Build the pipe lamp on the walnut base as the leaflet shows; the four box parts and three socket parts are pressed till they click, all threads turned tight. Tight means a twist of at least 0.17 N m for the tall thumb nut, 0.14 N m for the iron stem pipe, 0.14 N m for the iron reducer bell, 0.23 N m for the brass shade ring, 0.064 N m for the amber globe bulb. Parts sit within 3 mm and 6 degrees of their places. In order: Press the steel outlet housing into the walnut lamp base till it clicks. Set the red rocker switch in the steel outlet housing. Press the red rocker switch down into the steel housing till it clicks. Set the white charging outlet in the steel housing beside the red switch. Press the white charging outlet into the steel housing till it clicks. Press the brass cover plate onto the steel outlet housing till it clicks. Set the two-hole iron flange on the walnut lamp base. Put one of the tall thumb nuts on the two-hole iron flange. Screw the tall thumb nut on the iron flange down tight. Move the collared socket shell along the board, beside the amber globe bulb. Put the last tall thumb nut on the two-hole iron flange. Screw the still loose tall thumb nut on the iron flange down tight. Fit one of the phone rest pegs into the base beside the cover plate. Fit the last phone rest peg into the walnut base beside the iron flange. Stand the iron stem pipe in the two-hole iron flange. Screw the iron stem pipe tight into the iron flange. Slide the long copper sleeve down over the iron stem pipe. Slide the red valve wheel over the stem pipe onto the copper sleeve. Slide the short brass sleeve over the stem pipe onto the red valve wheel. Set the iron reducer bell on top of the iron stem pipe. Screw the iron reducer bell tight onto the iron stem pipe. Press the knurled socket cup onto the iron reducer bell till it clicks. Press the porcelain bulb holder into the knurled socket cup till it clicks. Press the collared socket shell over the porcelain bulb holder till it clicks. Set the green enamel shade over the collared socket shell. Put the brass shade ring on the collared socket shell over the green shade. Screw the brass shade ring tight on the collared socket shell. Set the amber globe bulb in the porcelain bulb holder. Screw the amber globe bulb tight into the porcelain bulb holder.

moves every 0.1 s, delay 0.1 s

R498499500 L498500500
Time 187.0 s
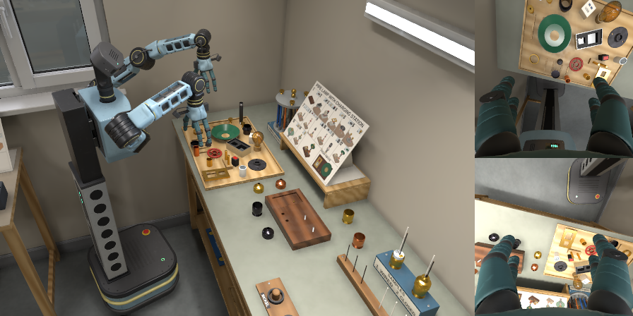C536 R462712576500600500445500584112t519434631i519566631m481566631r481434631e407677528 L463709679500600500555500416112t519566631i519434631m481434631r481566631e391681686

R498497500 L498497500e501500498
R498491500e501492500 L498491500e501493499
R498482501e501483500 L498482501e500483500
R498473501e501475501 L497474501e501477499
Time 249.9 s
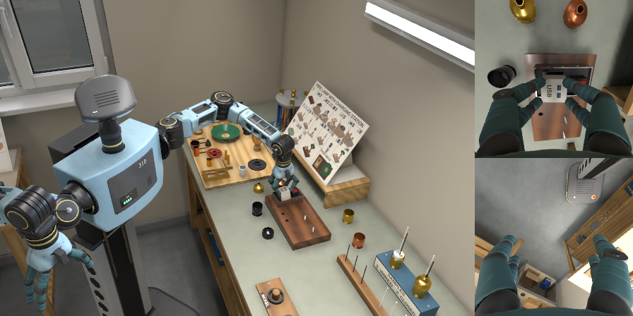C536 R403687388500600500552500586112t519434631i519566631m481566631r481434631e335651416 L549765558509599506594490533024t518520629i519480629m481474631r481526631e485694601

hold
L498503502500500501500
L499504501500500503500
L499505501501500504500
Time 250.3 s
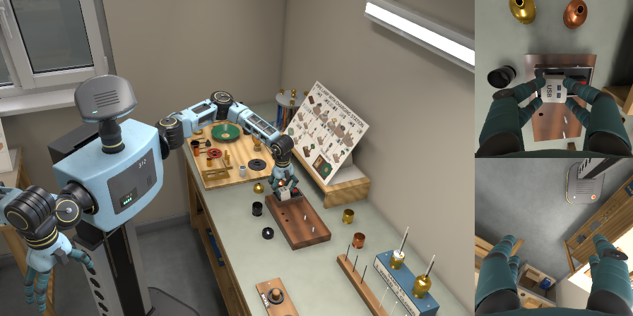C536 R404687388500600500552500586112t519434631i519566631m481566631r481434631e335651416 L548765558509599506594489533024t518520629i519480629m481474631r481526631e484694601

L499500501500500500500
hold
hold
hold
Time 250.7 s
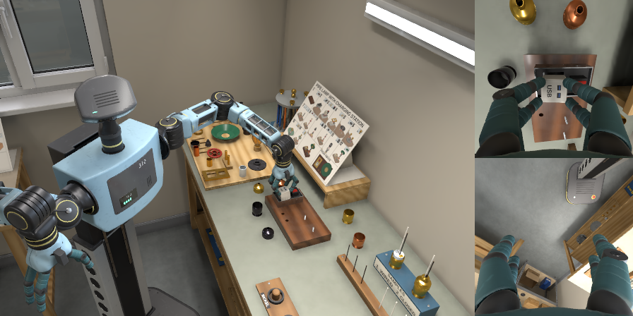C536 R404687388500600500552500586112t519434631i519566631m481566631r481434631e335651416 L548765558509599506594489533024t518520629i519480629m481474631r481526631e484694601

L499500501
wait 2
L499499501
hold
L500496500502500504500
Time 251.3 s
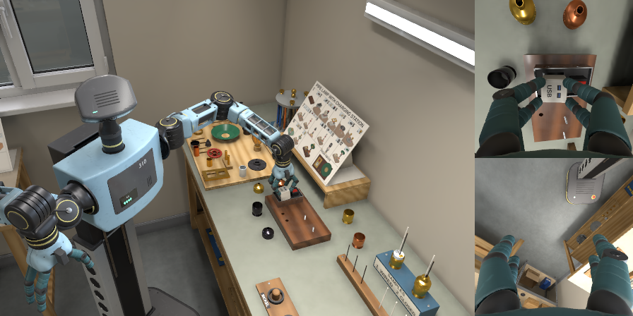C536 R404687388500600500552500586112t519434631i519566631m481566631r481434631e335651416 L548765559509599506594490533024t518520629i519480629m481474631r481526631e484694601

L502494499504499509500
L503492498504499509500
L502492498
L501493499
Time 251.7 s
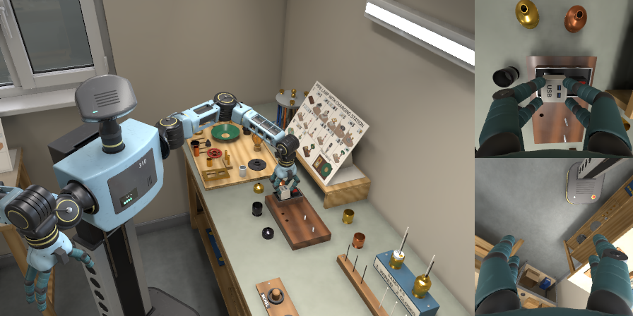C536 R404687388500600500552500586112t519434631i519566631m481566631r481434631e335651416 L549763558500600510594496533024t518520629i519480629m481474631r481526631e489694598

hold
hold
L499498500
hold
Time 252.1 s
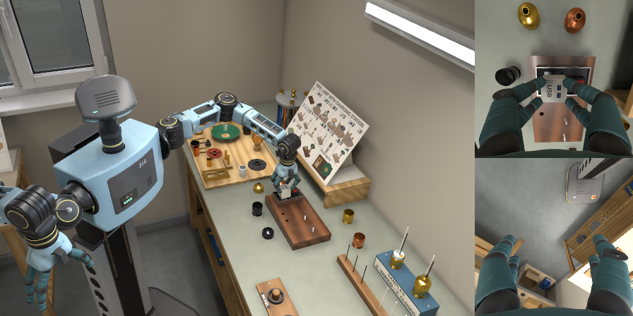C536 R403687388500600500552500586112t519434631i519566631m481566631r481434631e335651416 L549762558500600510594497534024t518520629i519480629m481474631r481526631e489694598

hold
hold
hold
hold
hold
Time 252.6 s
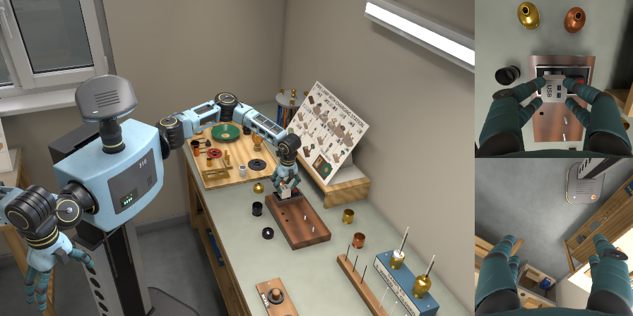C536 R404687388500600500552500586112t519434631i519566631m481566631r481434631e335651416 L549762558500599510594497533024t518520629i519480629m481474631r481526631e489694597

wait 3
Re502505500 L498501501501500498500e497507502
L496503501501499497500
L496505502501499497500
L497505501
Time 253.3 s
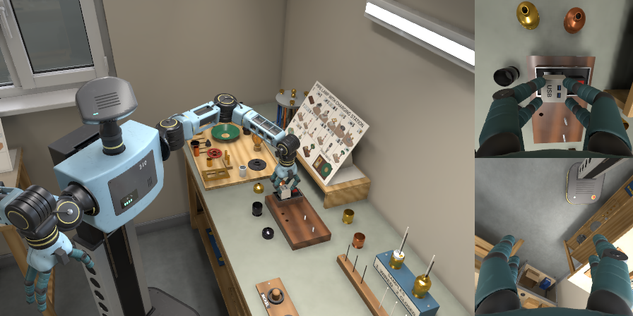C536 R404687388500600500552500586112t519434631i519566631m481566631r481434631e336652416 L549763558502599511594494534024t518520629i519480629m481474631r481526631e488696599

hold
hold
L499500500
hold
Li500516494
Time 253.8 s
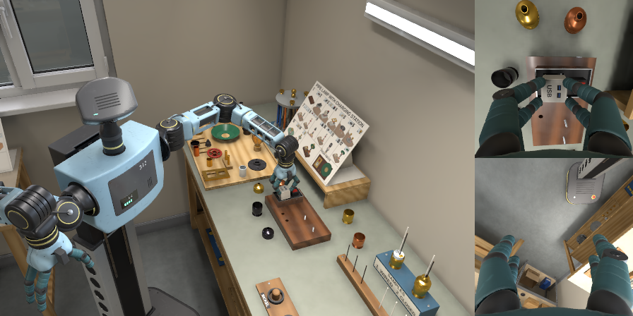C536 R404687388500600500552500586112t519434631i519566631m481566631r481434631e336652416 L549764559503599511594493534024t518520629i519480629m481474631r481526631e488696599

hold
L498500501
L498502501501500499500
L498503500
L498503500
L498502500
